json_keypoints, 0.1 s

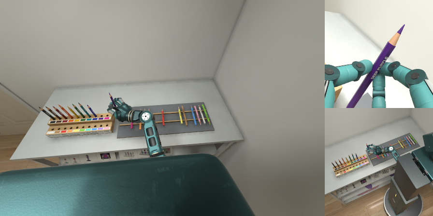R -196 563 174, -57 81 -15, 82 57 -4, 8, tips 0 -19 152, 7 4 153, -8 5 152. Base. Head 85 52. Camera 36 75 717, 5 61 -79, 100 -9 0
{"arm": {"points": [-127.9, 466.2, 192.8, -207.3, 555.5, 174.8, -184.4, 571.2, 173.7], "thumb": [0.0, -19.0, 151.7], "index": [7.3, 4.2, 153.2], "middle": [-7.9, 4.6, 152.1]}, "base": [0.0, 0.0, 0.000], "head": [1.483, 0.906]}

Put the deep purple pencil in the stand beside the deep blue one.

{"arm": {"points": [-160.0, 453.1, 191.4, -236.7, 545.9, 189.0, -220.3, 557.3, 188.8], "thumb": [0.0, -14.5, 150.4], "index": [3.6, 2.2, 151.4], "middle": [-6.5, 3.3, 151.7]}, "base": [0.1, 0.0, 0.001], "head": [1.481, 0.907]}
